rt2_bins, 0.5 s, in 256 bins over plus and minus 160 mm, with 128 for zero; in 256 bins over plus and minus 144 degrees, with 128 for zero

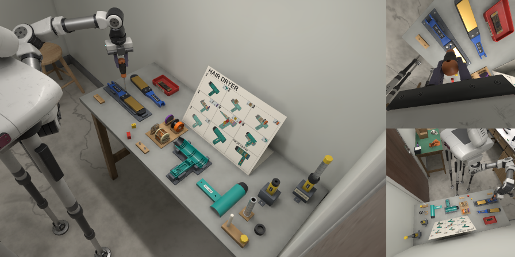R 675 -31 221, 0 0 -100, 76 -65 0, 31. Base. Camera -140 -793 1021, 60 27 -75, 48 -87 7

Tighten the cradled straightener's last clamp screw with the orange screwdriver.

0 128 128 119 128 128 107 205 128 128 128
